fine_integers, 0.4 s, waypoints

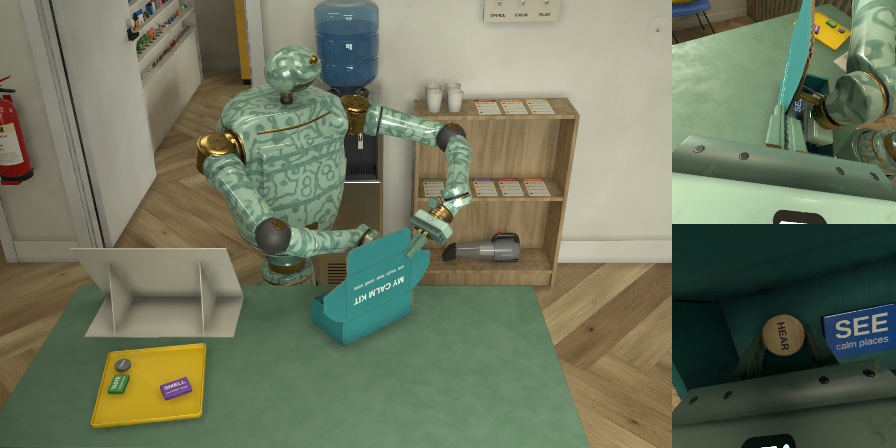R 437 21 797, 24 -1 -97, 0 -100 1, 53. L 504 81 992, 0 -83 -55, -100 0 0, 2. Base. Camera 1693 -1036 2002, -70 52 -49, 60 80 -3
43728,2084,79744,31101,-28,3866,5300,50392,8096,99188,16255,-16271,8681,230,0,0,0

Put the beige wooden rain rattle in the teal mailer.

43779,1929,79694,31094,-28,3856,6799,50398,8096,99137,16267,-16301,8645,28,0,-1,0
